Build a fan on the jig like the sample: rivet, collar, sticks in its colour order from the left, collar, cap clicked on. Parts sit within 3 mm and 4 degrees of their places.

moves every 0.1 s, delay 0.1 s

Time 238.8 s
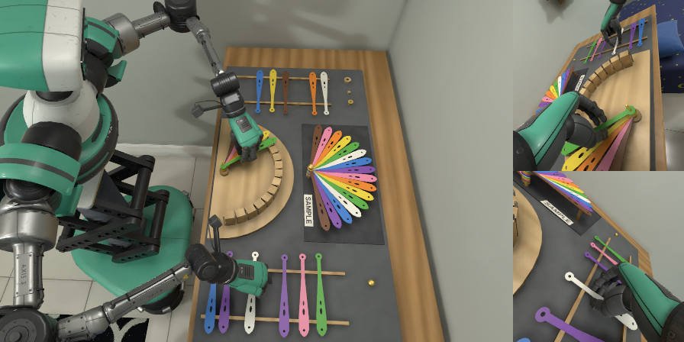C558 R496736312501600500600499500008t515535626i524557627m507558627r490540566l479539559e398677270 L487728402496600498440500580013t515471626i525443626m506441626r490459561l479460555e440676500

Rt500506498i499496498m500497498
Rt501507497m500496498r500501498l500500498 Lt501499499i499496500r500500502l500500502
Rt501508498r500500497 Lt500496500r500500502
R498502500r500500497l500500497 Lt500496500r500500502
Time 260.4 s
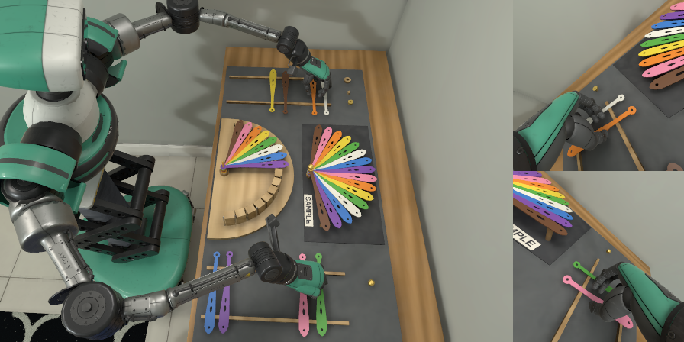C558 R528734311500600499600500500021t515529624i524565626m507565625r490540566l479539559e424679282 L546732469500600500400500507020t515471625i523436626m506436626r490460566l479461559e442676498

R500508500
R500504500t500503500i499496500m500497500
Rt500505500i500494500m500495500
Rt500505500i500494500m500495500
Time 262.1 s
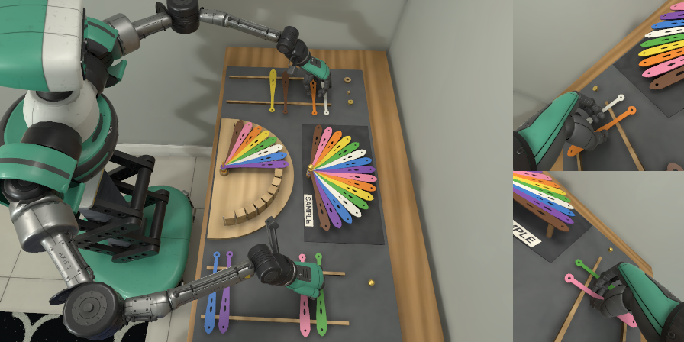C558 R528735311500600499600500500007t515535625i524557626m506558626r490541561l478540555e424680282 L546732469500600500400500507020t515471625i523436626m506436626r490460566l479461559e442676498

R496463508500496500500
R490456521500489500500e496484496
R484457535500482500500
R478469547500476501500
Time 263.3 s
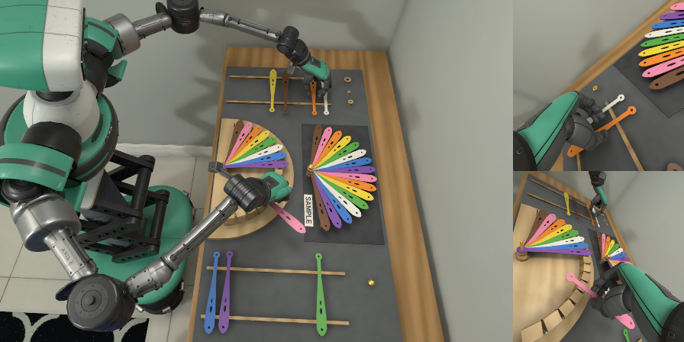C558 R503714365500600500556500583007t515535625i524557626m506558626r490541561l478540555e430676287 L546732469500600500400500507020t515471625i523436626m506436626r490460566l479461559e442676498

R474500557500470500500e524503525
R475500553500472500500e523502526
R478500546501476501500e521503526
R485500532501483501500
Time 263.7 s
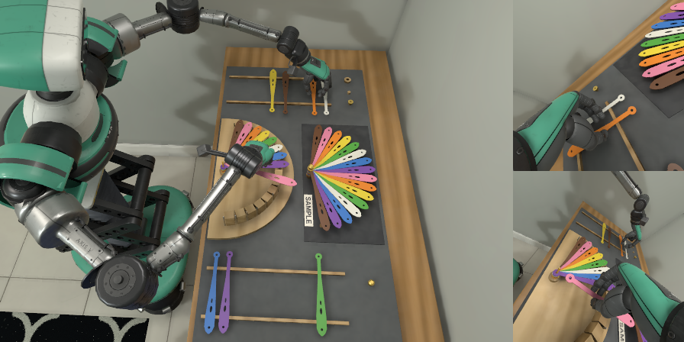C558 R493714387500600499520501598007t514535625i524557626m506558626r490541561l478540555e439677297 L546732469500600500400500507020t515471625i523436626m506436626r490460566l479461559e442676498

R491499519501490500500
R496499508
R498500502500499500500
hold
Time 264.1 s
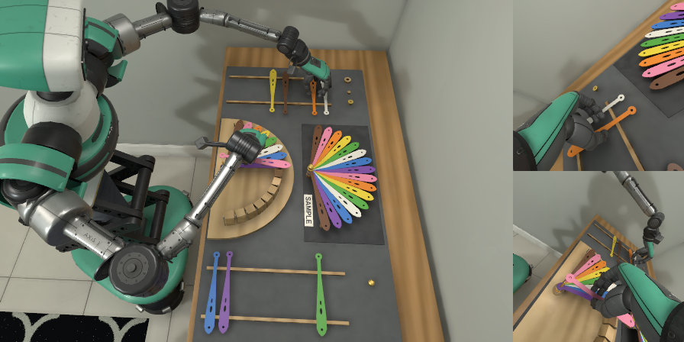C558 R491714392500600500511500599007t514535625i524557626m506558626r490541561l478540555e442678301 L546732469500600500400500507020t515471625i523436626m506436626r490460566l479461559e442676498

hold
hold
R500501500
R499502499500500499500
R499506499500501499500
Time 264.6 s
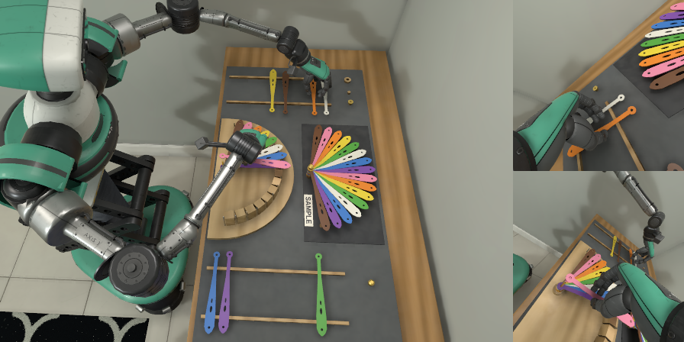C558 R491715392501600500511500599007t514535625i524557626m506558626r490541561l478540555e441678301 L546732469500600500400500507020t515471625i523436626m506436626r490460566l479461559e442676498

R498510499500501498500t501506498
R498513500
R499513500
R500510500
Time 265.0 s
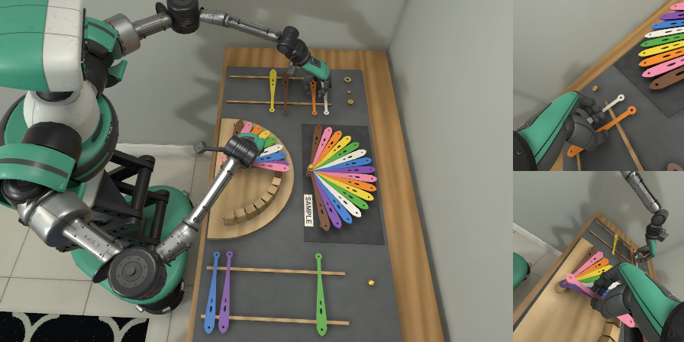C558 R490720391502600500512500599007t514535624i524557626m506558626r490541561l478540555e441680300 L546732469500600500400500507020t515471625i523436626m506436626r490460566l479461559e442676498

R500506500
R500503500
hold
hold
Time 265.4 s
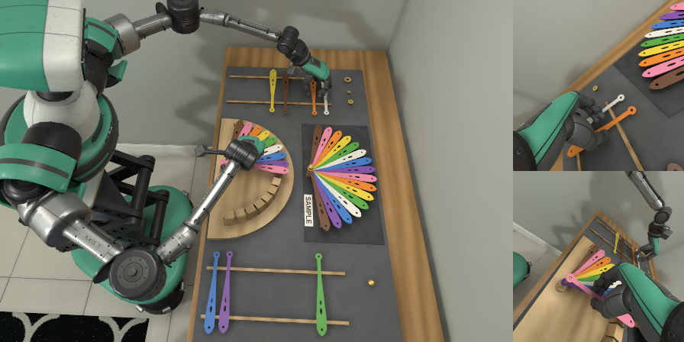C558 R490722391502600500512500599007t514535624i524557626m506558626r490541561l478540555e440681300 L546732469500600500400500507020t515471625i523436626m506436626r490460566l479461559e442676498

hold
R500500500 L500501500
R499502500 L500502500
R499506500 L500506500
R499508500 L500510500
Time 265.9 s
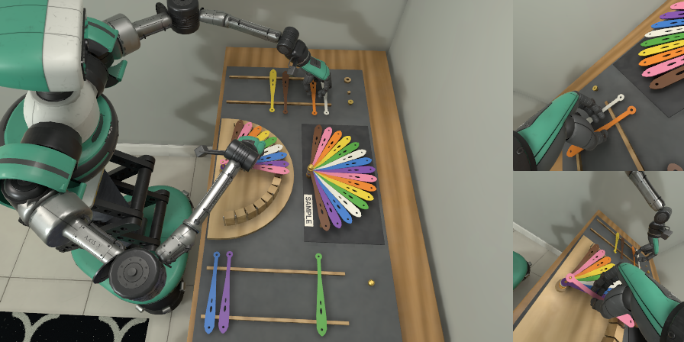C558 R490723391502600500512500599007t514535624i524557626m506558626r490541561l478540555e440681300 L546733469500600500400500507020t515471625i523436626m506436626r490460566l479461559e442676497

R500507500 L499512500
R500504500t501504499i500498499 L499511500
R500502500t500501500i500499500m500499500 L500508500
Rt500499500i500501500m500501500 L500505500t500496500i500504500m500504500
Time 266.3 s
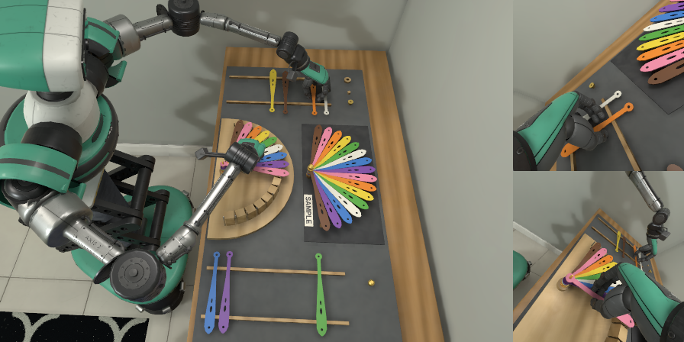C558 R490725391502600500512500599008t514534624i524557626m506558626r490541561l478540555e440682300 L546738469500600500400500507020t515471625i523436626m506436626r490460566l479461559e442678497

Rt500499500i500502500m500502500 Lt500494500i500506500m500506500
Rt500498500i500502500m500502500 Lt500493499i500506499m500506499
Rt500498500i500503500m500503500 Lt500492499i500507499m500507499
Rt500495500i500507500m500505500r500500501l500500501 Lt500492499i500506500m500506500
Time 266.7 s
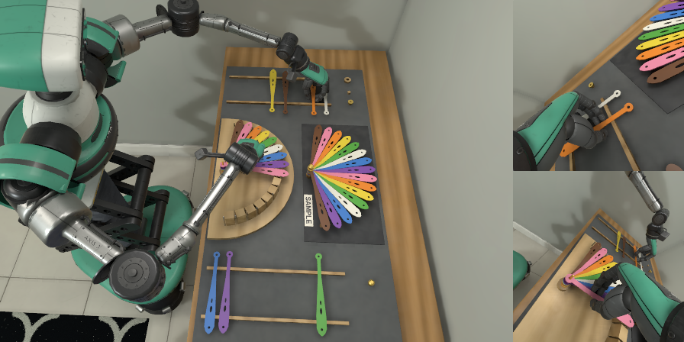C558 R490725391502600500512500599013t514532625i524559626m506560626r490541561l478540555e440682300 L546738469500600500400500507011t514469625i523443625m506443625r490460566l479461559e442678497

Rt501497500i500506500r500500502l500500502 Lt501492499m500505500
Rl501499503 Lt501496499i500505500m500500499
Ri500501500r500500502l501499503 Lt501491498i500502499m500502498
Rr500500502 Lr500500498l500500498
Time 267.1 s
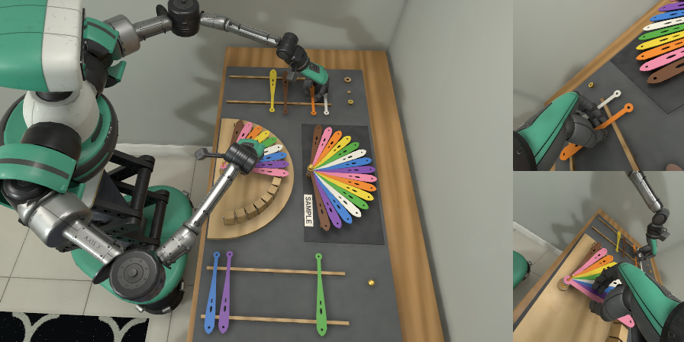C558 R490725391502600500512500599020t515529625i524565626m506564626r490541563l479539558e440682300 L546737469500600500400500507008t515469626i524447626m507445625r490460566l479461559e442678497

R500496500r500500502 Lt501489497m500504499r500500497
R501492499500501501500r500500502 Ll500500497
R506486492500504501500 Lr500500498
R512483482500509500500e494488490 L501502500
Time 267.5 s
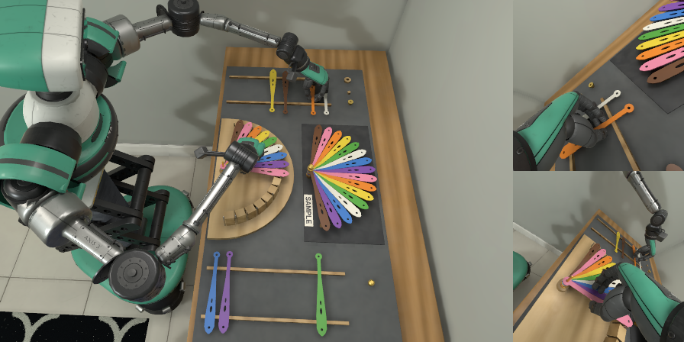C558 R491722390501600500514500599021t515529625i524565626m506564626r490541565l479539559e440681299 L546738469500600500400500507007t515468625i524446625m507445626r491460563l479461556e442678497

R520486468500517500500 L500498500i499503499r499499498l500499499
R527493457500523500500 L500492499
R531499449500527500500 L498477497500502499500
R533499446500528500500 L495462492500505499500
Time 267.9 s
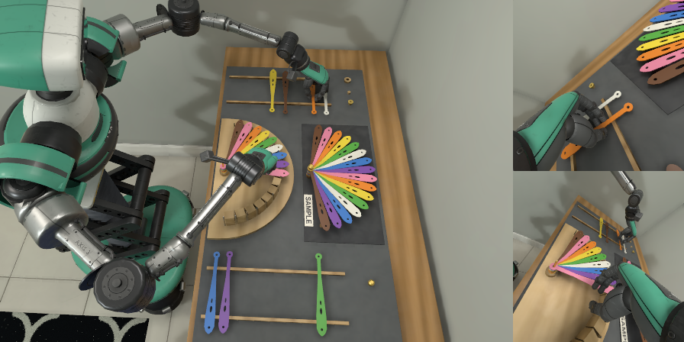C558 R501718374501600500542500591021t515529625i524565626m506565626r490541566l479539559e434678291 L546734468500600500400500508007t515467625i524445626m507445626r490459561l478460555e441677498

R532500446500528500500 L486455481500512500500e494482509
R532500446500528500500e488493488 L477456469500520500500
R533500446499528500500 L469468458500527500500
R534498446499528500500 L465479451500532501500
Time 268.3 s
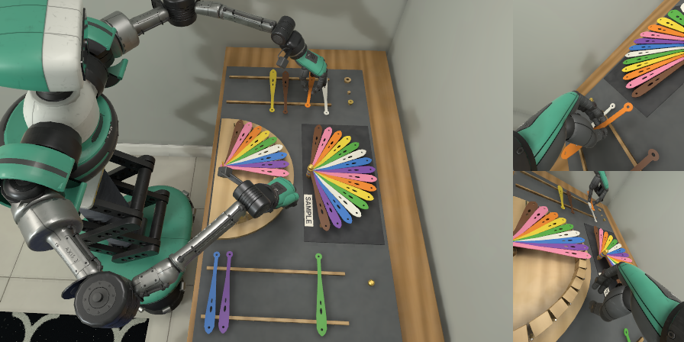C558 R514718352500600500574500567021t515529625i524565626m506565626r490541566l479539559e429676286 L538717457501600500405501532007t515467625i524445626m507445626r490459561l478460555e438670502

R533501447500528500500 L463492448500534501500
R533501446500529499500 L463497448500534501500
R533505446499529499500 L462501448500534501500
R532509447499528500500e506498505 L462501447500534501500e507504492
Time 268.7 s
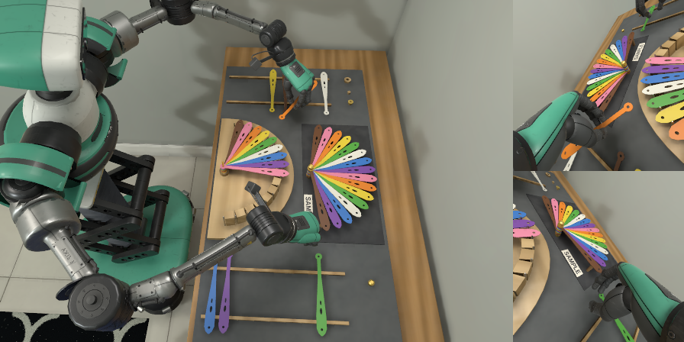C558 R528719330500600500595500532021t515529625i524565626m506565626r490541566l479539559e428676286 L523715436500600501430500572007t515467625i524445626m507445626r490459561l478460555e438672502

R530521452500525500500e509501507 L462501447500535500500e510503488
R526528459500521499500 L463501447500535501500e513504484
R517528472499515500500 L463501447499534501500e516506480
R509518485499508500500 L462500446499534501500e518506475
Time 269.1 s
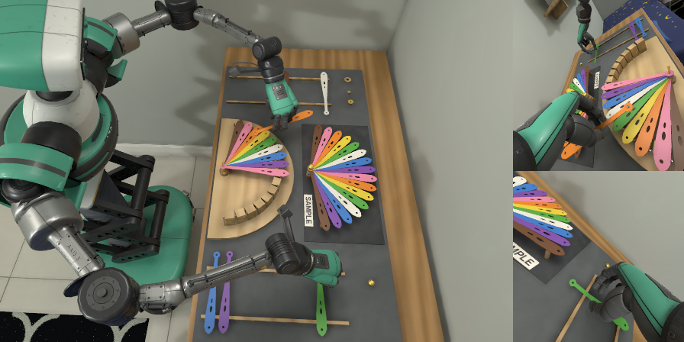C558 R538728312500600501600500503021t515529625i524565626m506565626r490541566l479539559e432677289 L508715415500600501472500596007t515467625i524445626m507445626r490459561l478460555e443673496

R504509495499503499500 L462500447500534500500e519506471
R501503499 L463500449500533500500t500492498e519504468
L467501455500529501500
L473500463500524501500
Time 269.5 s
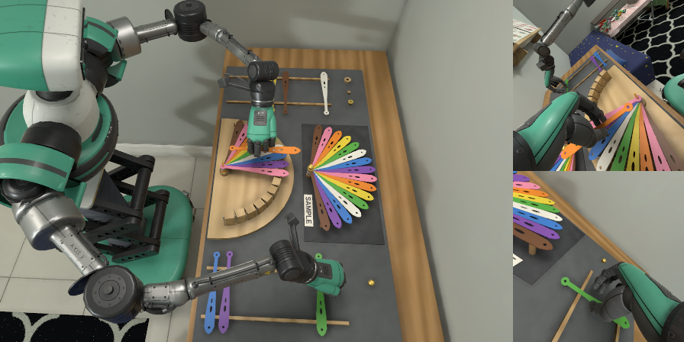C558 R539731311500600500600500500021t515529625i524565626m506565626r490541566l479539559e432678289 L493716395501600501517499599007t515467625i524445626m507445626r490459561l478460555e450675484

L483499475500516500500
L491500487499508500500
L497500496499503501500
hold
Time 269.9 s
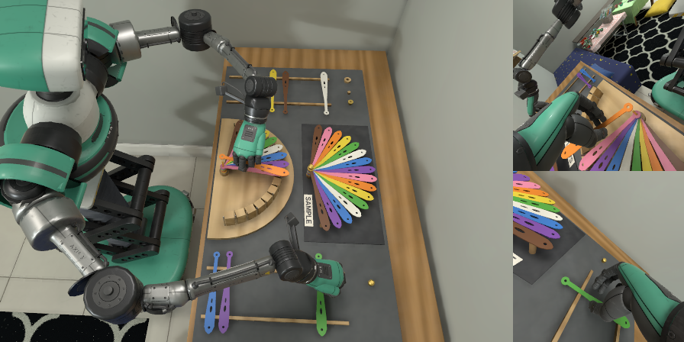C558 R539730311500600500600500500021t515529625i524565626m506565626r490541566l479539559e432678289 L488715388500600500532500595007t515467625i524445626m507445626r490459561l478460555e453676478

L500500501500500500500
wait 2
L499499500
hold
L500501500
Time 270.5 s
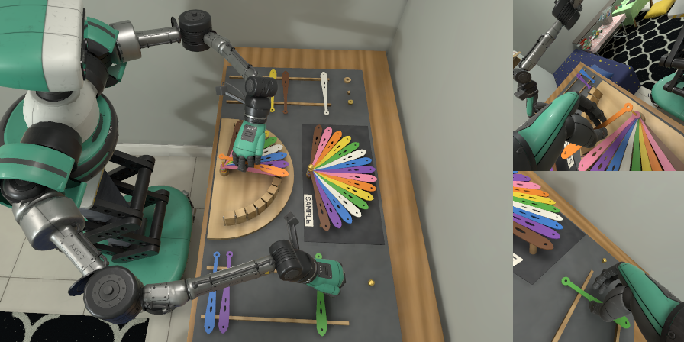C558 R539731311500600500600500500021t515529625i524565626m506565626r490541566l479539559e432678289 L488715388500600500532500595007t515467625i524446626m507445626r490459561l478460555e453676478

L500503500501501501500
L499507499501502502500
L498510499501502502500
L499513499
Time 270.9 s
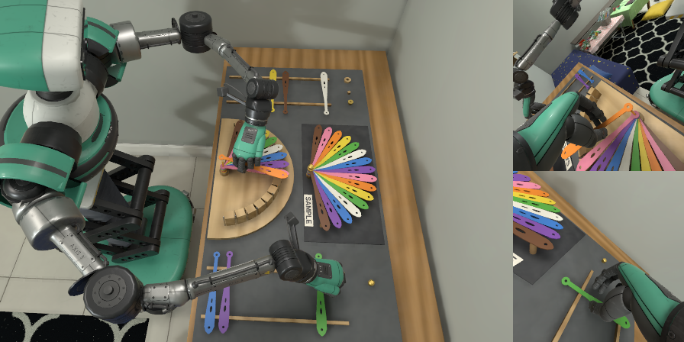C558 R539731311500600500600500500021t515529625i524565626m506565626r490541566l479539559e432678289 L488718387498600501534500594007t515467625i524446626m507445626r490459561l478460555e453678477

L500513500
L500510500
L500506500
L499503500
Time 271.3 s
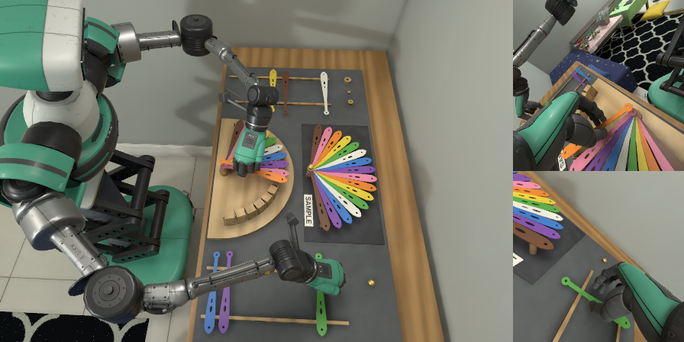C558 R539731311500600500600500500021t515529625i524565626m506565626r490541566l479539559e432678289 L488722387498600501534500594007t515467625i524446626m507445626r490459561l478460555e453680476

hold
hold
L500499500
hold
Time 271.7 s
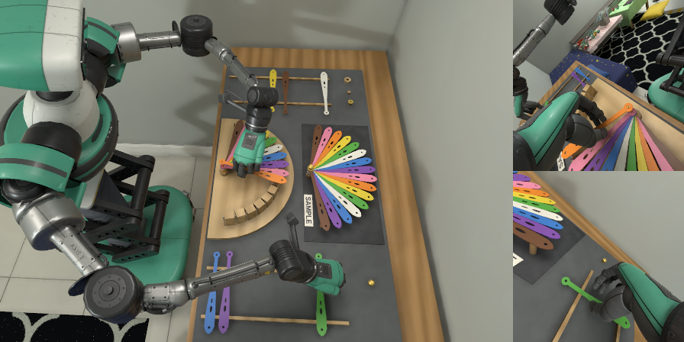C558 R539731311500600500600500500021t515529625i524565626m506565626r490541566l479539559e432678289 L488723387498600501534500594007t515467625i524446626m507445626r490459561l478460555e453680476

hold
L500500500
L500502500
L500505500e500499500
L500507500500501500500t500494499i500502499
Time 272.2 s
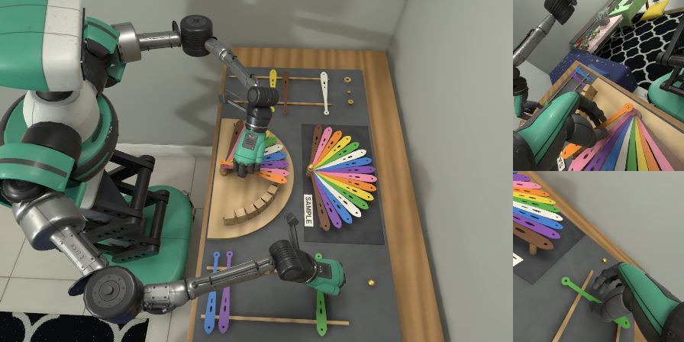C558 R539731311500600500600500500021t515529625i524565626m506565626r490541566l479539559e432678289 L488723387498600501534500594007t515467625i524446626m507445626r490459561l478460555e453680476

L500505500t500498500i500501500m500501500
Lt500501500i500499500m500499500
L500501500i500498500m500498500
Lt500502500i500498500m500498500
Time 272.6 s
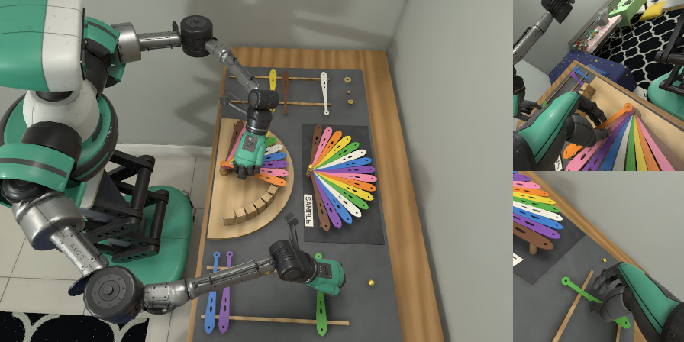C558 R539731311500600500600500500021t515529625i524565626m506565626r490541566l479539559e432678289 L488725387498600501535500594009t515469625i524445626m507444626r490459561l478460555e453680476

Lt500502500i500497500m500497500
L500499500t500505500i500493500m500493500r500500501l500500501
L500495500t500503499i500493500m500493499r500500502l500500502
L500491501t500500499
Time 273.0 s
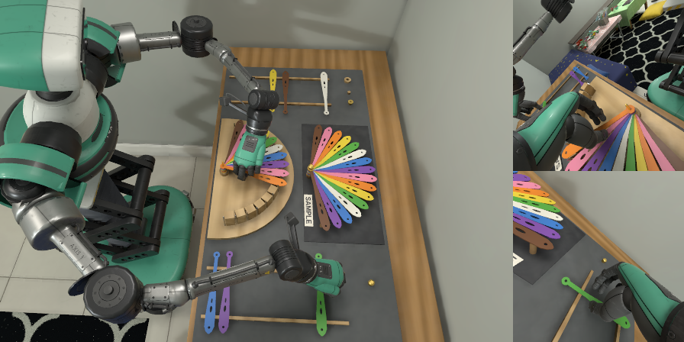C558 R539731311500600500600500500021t515529625i524565626m506565626r490541566l479539559e432678289 L488725387498600501535500594018t514472625i524439625m507439626r490459561l478459556e453680476

L500490504500497499500r500500502
L502491511500493500500m499500500r500500502l500500501
L506494524500485500500r500500502
L510497537499477500500r500500502
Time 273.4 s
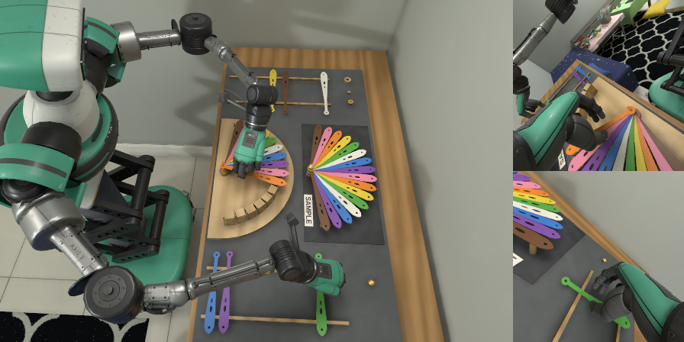C558 R539731311500600500600500500021t515529625i524565626m506565626r490541566l479539559e432678289 L489722390498600501529500596020t515471624i524436626m507436625r490459564l478460558e451679481

L512499548499471499500l501501501e474494548
L513499553500468500500e470492547
L514499555500466500500e467491544
L514500554500465500500l500501501
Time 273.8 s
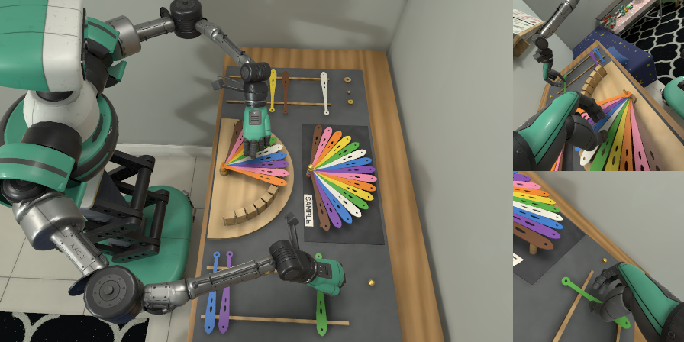C558 R539730311500600500600500500021t515529625i524565626m506565626r490541566l479539559e432678289 L494721410498600500488500599020t515471624i524436626m506436625r490459566l479460559e439676500

L514500554500465500500
L514500555500466500500
L514499555500466499500
L514499554501466500500l501500500
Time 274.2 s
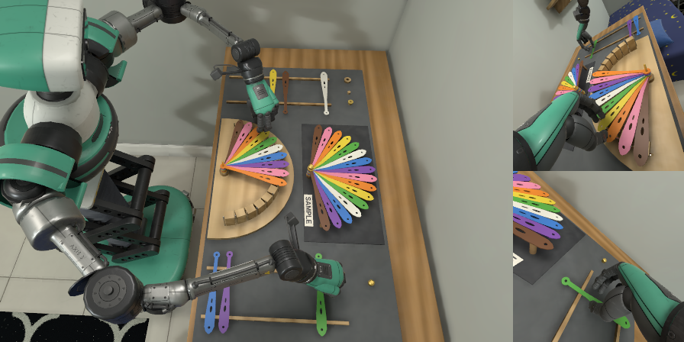C558 R539730311500600500600500500021t515529625i524565626m506565626r490541566l479539559e432678289 L500721432499600499442500582020t515471624i524436626m506436625r490459566l478461560e426674512

L514499554501466500500
L514501554501466500500e477494513
L514505554500466500500
L514511552500467500500
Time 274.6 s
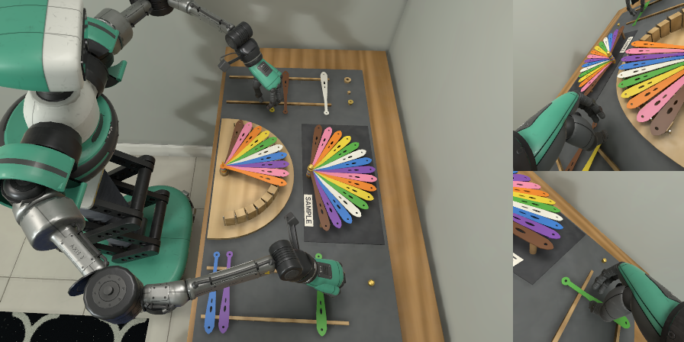C558 R539730311500600500600500500021t515529625i524565626m506565626r490541566l479539559e432678289 L506722454500600500411500545020t515471624i524436626m506436625r490459566l479461560e416673518

L511521545501471500500
L509526535501478500500
L505521520501487500500
L503511509501494500500
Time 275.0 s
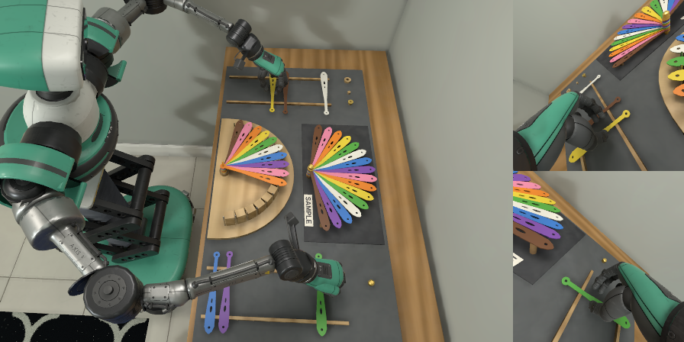C558 R539731311500600500600500500021t515529625i524565626m506565626r490541566l479539559e432678289 L510730471500600500401500510020t514471624i524436626m506436625r490459566l479461560e413674519

L501504502
L500501500
hold
hold
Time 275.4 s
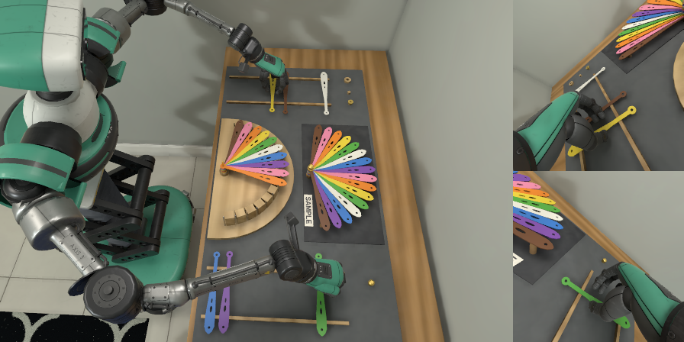C558 R539731311500600500600500500021t515529625i524565626m506565626r490541566l479539559e432678289 L510732472500600501400500507020t514471624i524436626m506436625r490459566l479461560e414675519

hold
L500502499
L500506499
L499510499499500500500
L499512500
L499512501
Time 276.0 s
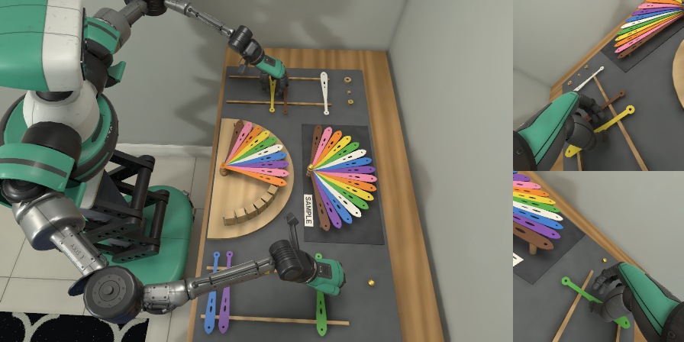C558 R539731311500600500600500500021t515529625i524565626m506565626r490541566l479539559e432678289 L510735472500600500400500507020t514471624i524436626m506436625r490459566l479461560e414675519

L500509500
L500505500t501497500i500504500m500503500
Lt501495500i500506500m500505500
Lt501494500i500506500m500505500
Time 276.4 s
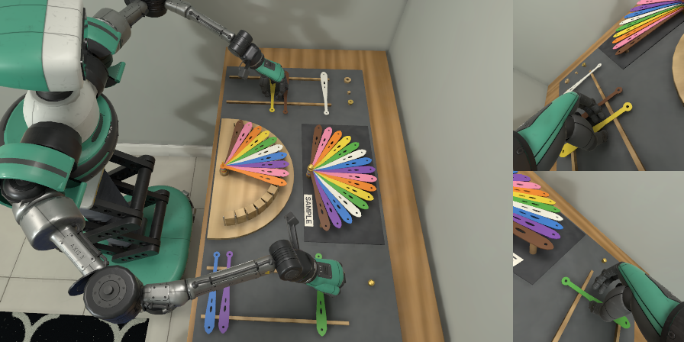C558 R539730311500600500600500500021t515529625i524565626m506565626r490541566l479539559e432678289 L510738472500600500400500508018t514471625i524438626m506437625r490459566l479461560e414676519

Lt500494500i500506500m500505500
Lt500493500i500506500m500505500
Lt500492499i500506500m500505500
Lt501490499i499505500m500505500
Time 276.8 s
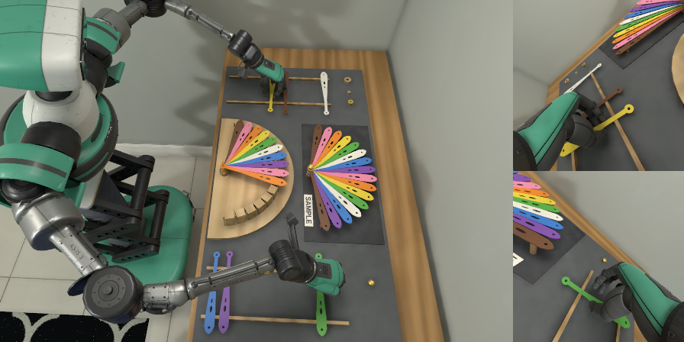C558 R539730311500600500600500500021t515529625i524565626m506565626r490541566l479539559e432678289 L510737472500600500400500507009t514469626i524445626m506444626r490459566l479461560e414676519

Lt501493498i499503499m500501499
Lt501490497i499504498m500502498r500500499l500499499
Li499503498r500500497l500500498
Ll500500497
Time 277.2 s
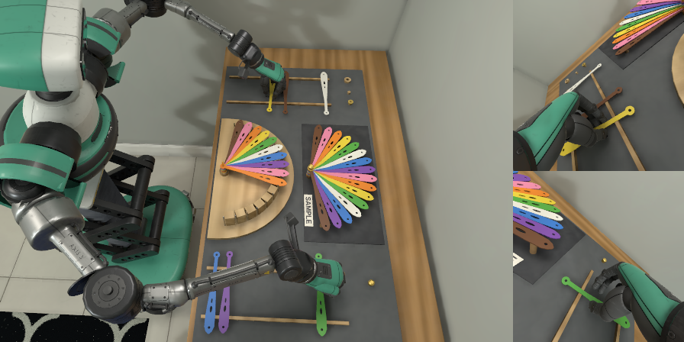C558 R539730311500600500600500500021t515529625i524565626m506565626r490541566l479539559e432678289 L510737472500600500400500507007t514469626i524448626m506445625r490459565l479461559e414676519

Lr500500497l500500497
hold
hold
L500501500
L500498500
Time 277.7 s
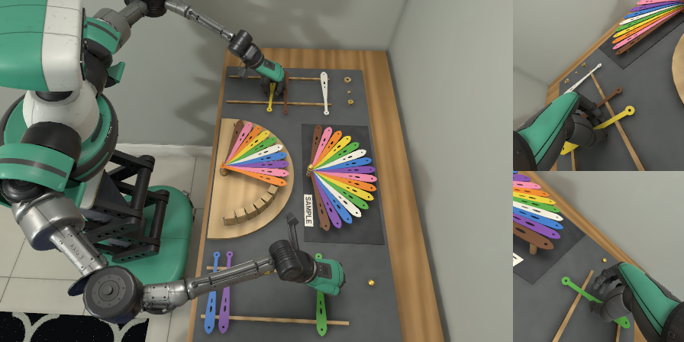C558 R539730311500600500600500500021t515529625i524565626m506565626r490541566l479539559e432678289 L510737472500600500400500507007t514468625i524447626m506444625r490459562l478461556e414676519

L500492498500501500500
L498478492500505499500
L495464483500511499500
L491456470501520500500
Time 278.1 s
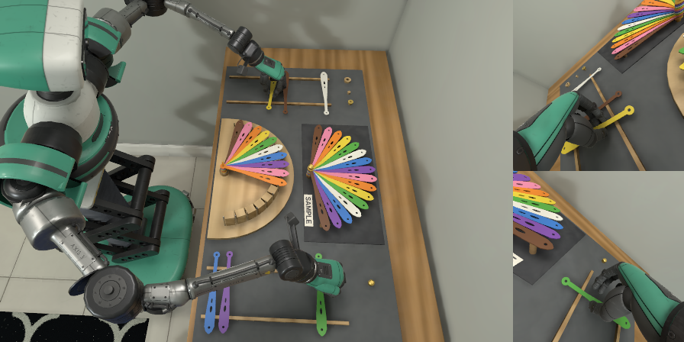C558 R539731311500600500600500500021t515529625i524565626m506565626r490541566l479539559e432678289 L510730469501600500401501515007t514467625i524446626m506444625r490459562l478461556e414675519

L488457459501527501500e508489497
R500500500 L487468451500532500500e513492494
L487480449500534500500e518495491
L486491447500535501500
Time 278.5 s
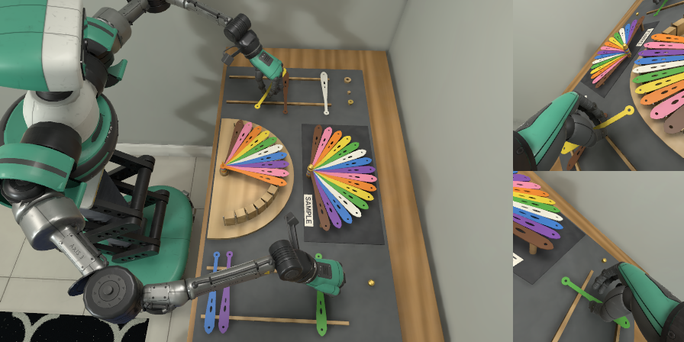C558 R539730311500600500600500500021t515529625i524565626m506565626r490541566l479539559e432678289 L505716450501600501416500554007t514467625i524446626m506444625r490459562l478461556e418672517

L485497448500535501500
L485500448499535500500
L486500448499534500500
L486500448500534500500e531503475
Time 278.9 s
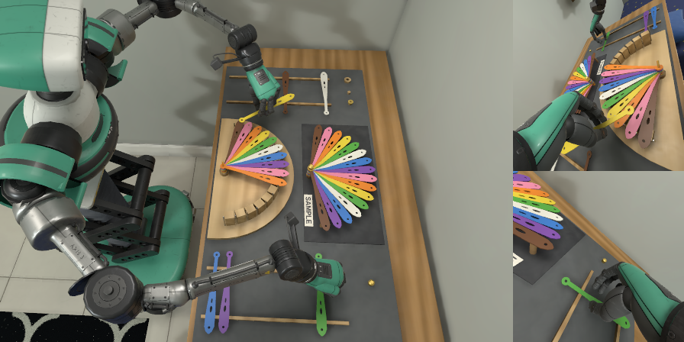C558 R539730311500600500600500500021t515529625i524565626m506565626r490541566l479539559e432678289 L499716429500600500451500587007t514467625i524446626m506444625r490459562l478461556e429673510

L486500448500534500500e533502470
L486500448500535500500e533504466
L486500448500535500500e533506461
L486500448500534500500e532505456
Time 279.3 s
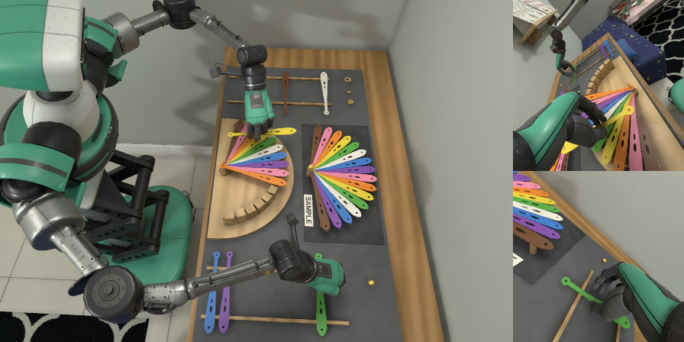C558 R539731311500600500600500500021t515529625i524565626m506565626r490541566l479539559e432678289 L493716408500600501498499600007t514467625i524446626m506444625r490459562l478461556e443674496

L486500449500533500500e529504452
L487500453499531500500e525503452
L488499460499527500500
L492500473500518500500
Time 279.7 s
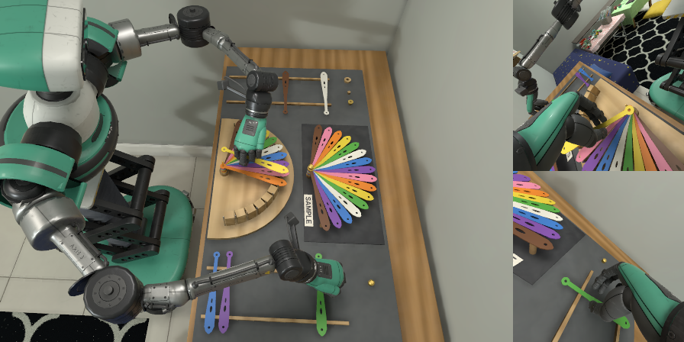C558 R539731311500600500600500500021t515529625i524565626m506565626r490541566l479539559e432678289 L488716389500600500541500591007t514467625i524446626m506444625r490459562l478461556e453676477

L496499485500510499500
L499500495
hold
hold
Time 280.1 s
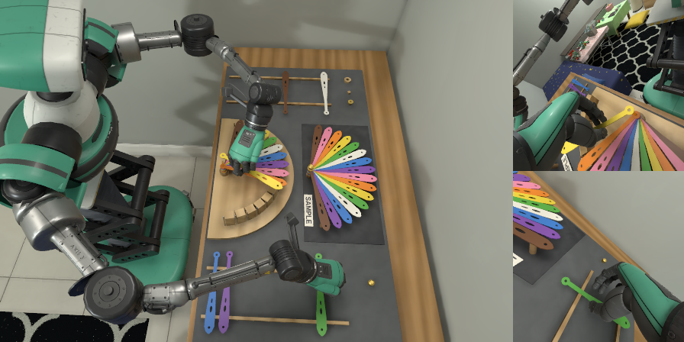C558 R539730311500600500600500500021t515529625i524565626m506565626r490541566l479539559e432678289 L487716385500600500549500587007t514467625i524446626m506444625r490459562l478461556e455676472

hold
L499500500500499501500
L499501500501498501500
L499505500501497502500
L500508500501496502500
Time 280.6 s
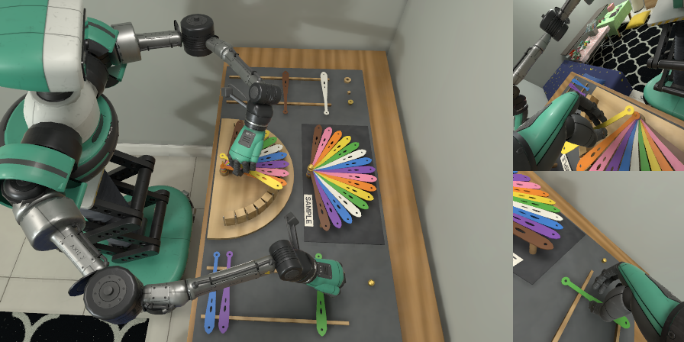C558 R539730311500600500600500500021t515529625i524565626m506565626r490541566l479539559e432678289 L487716385499600501547500588007t514467625i524446626m506444625r490459562l478461556e455676472

L500512500501496502500
L500513500
L499512500
L499509501
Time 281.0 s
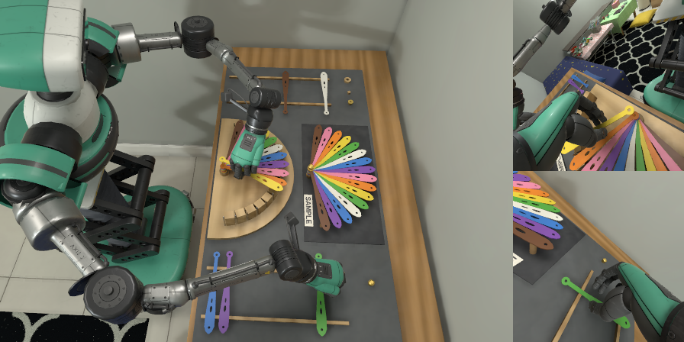C558 R539731311500600500600500500021t515529625i524565626m506565626r490541566l479539559e432678289 L487721385497600502544500590007t514467625i524446626m506444625r490459562l478461556e455679472

L500504501500500500500
L500501500
hold
hold
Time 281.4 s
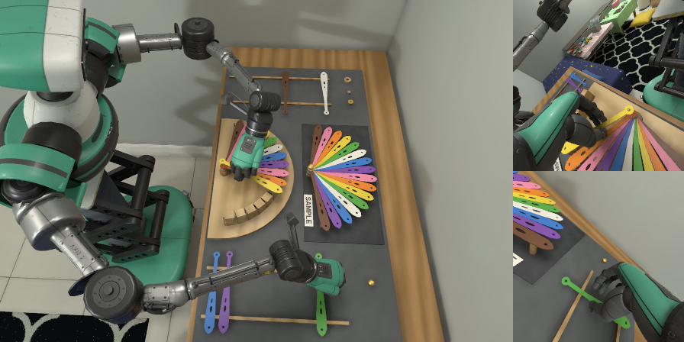C558 R539730311500600500600500500021t515529625i524565626m506565626r490541566l479539559e432678289 L487723385497600502544500590007t514467625i524446626m506444625r490459562l478461556e455679472

L500500500
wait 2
R500500500 L499501500
R500502500 L499502500
R500506500 L499504501
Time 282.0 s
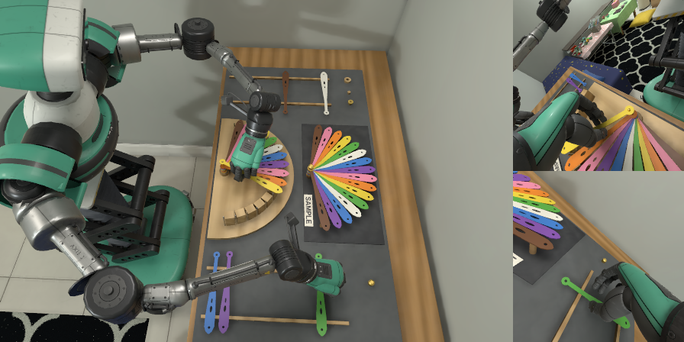C558 R539731311500600500600500500021t515529625i524565626m506565626r490541566l479539559e432678289 L486723385497600502544500590007t514467625i524446626m506444625r490459562l478461556e455680472

R499509500 L500506501t501494499i500502499r500499499l500499499
R499511500 L500505500t500498500i500501500m500501500r500500499l500500499
R500511500 Lt500501500i500499500m500499500r500500501l500501500
R500508500 L499500500t500501500m500498500r500500501l500501501
